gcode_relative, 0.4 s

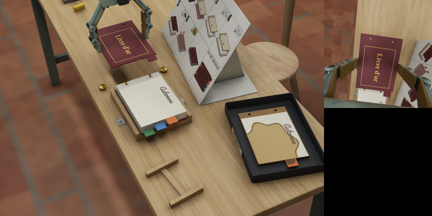R 826 -607 112, 1 -1 -100, -100 0 -1, 149. Camera 1245 753 1130, -27 -68 -68, -91 41 -5

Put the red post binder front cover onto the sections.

G91 G1 X2.6 Y90.7 Z29.3 A0.0 B0.0 C0.0 S137.3
